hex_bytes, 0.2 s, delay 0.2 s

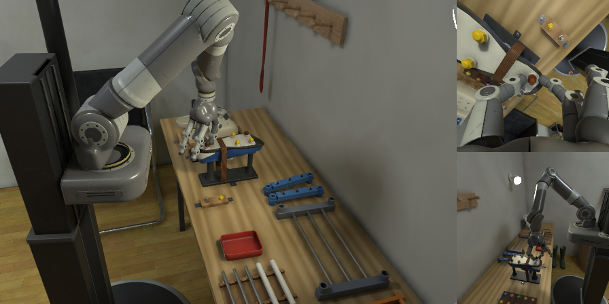R -65 745 1224, 0 100 0, -61 0 -79, 23, tips 0 -24 176, 30 106 171, 0 22 178, -30 101 174. Base. Camera 937, 1 54 84, 100 -2 0

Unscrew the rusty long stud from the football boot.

8037F9802806801CDCD1F80080080080081E7E08008008008008667A9800800800
